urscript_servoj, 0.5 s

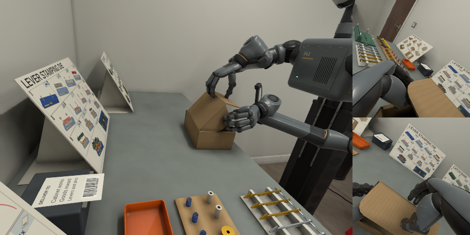R joints 63 29 -60 105 33 -94 78, 585 39 193, 1 1 -100, 100 -4 1, 44, tips 17 17 123, 26 77 124, 6 77 124, -15 77 121. L joints 1 12 -34 105 -59 -64 150, 593 146 133, 92 -23 -32, -25 -97 -2, 5, tips 17 -35 124, 24 -56 125, 6 -56 123, -14 -65 120. Torso joints 641. Base. Camera 921 711 369, -22 -90 -38, -98 19 11
servoj([1.1016, 0.5118, -1.0443, 1.8343, 0.5842, -1.6493, 1.3693]) # right
rq_move(139) # right
set_thumb([0.017, 0.017, 0.123]) # right
set_index([0.026, 0.077, 0.124]) # right
set_middle([0.006, 0.077, 0.124]) # right
set_ring([-0.015, 0.077, 0.121]) # right
servoj([0.0175, 0.2113, -0.5924, 1.8296, -1.0294, -1.1182, 2.6240]) # left
rq_move(242) # left
set_thumb([0.017, -0.035, 0.124]) # left
set_index([0.024, -0.056, 0.125]) # left
set_middle([0.006, -0.056, 0.123]) # left
set_ring([-0.014, -0.065, 0.120]) # left
set_torso([0.641])
set_base([0.000, 0.000, 0.0000])

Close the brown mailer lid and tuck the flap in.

servoj([1.0696, 0.5390, -1.1127, 1.8952, 0.4263, -1.6128, 1.4311]) # right
set_thumb([0.017, 0.017, 0.124]) # right
set_index([0.027, 0.078, 0.125]) # right
set_middle([0.006, 0.077, 0.125]) # right
servoj([-0.1071, 0.5465, -0.5331, 2.1080, -0.6732, -0.8945, 2.3595]) # left
rq_move(179) # left
set_thumb([0.017, -0.024, 0.124]) # left
set_index([0.025, -0.069, 0.124]) # left
set_middle([0.006, -0.069, 0.124]) # left
set_ring([-0.015, -0.075, 0.121]) # left
set_base([0.000, 0.000, -0.0001])
